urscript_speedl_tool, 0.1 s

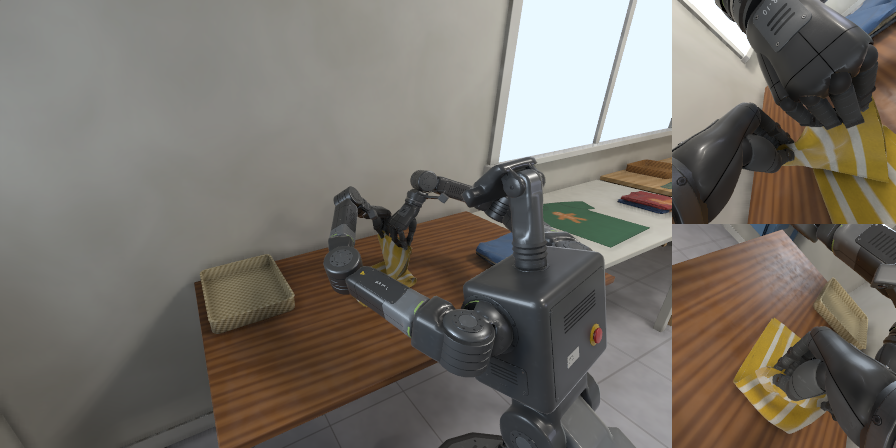R 207 553 1018, 8 99 5, -84 10 -54, 0, tips 16 37 124, 21 52 126, 2 50 126, -12 45 121, -28 49 109. L 148 554 1111, 18 97 17, -82 24 -52, 0, tips 14 -38 125, 22 -53 127, 3 -51 127, -13 -47 121, -28 -49 110. Base. Camera 701, -2 41 91, 100 5 0

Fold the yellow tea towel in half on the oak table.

speedl(in_tool([0.007, -0.013, -0.075, 0.00, 0.00, 0.00]), a=5) # right
rq_move(255) # right
set_thumb([0.000, 0.000, 0.000]) # right
set_index([0.000, 0.000, 0.000]) # right
set_middle([0.000, 0.000, 0.000]) # right
set_ring([0.000, 0.000, 0.000]) # right
set_little([0.000, 0.000, 0.000]) # right
speedl(in_tool([0.000, -0.036, -0.071, 0.03, -0.10, 0.02]), a=5) # left
rq_move(255) # left
set_thumb([0.000, 0.000, 0.000]) # left
set_index([0.000, 0.000, 0.000]) # left
set_middle([0.000, 0.000, 0.000]) # left
set_ring([0.000, 0.000, 0.000]) # left
set_little([0.000, 0.000, 0.000]) # left
set_base([0.000, 0.000, 0.00])
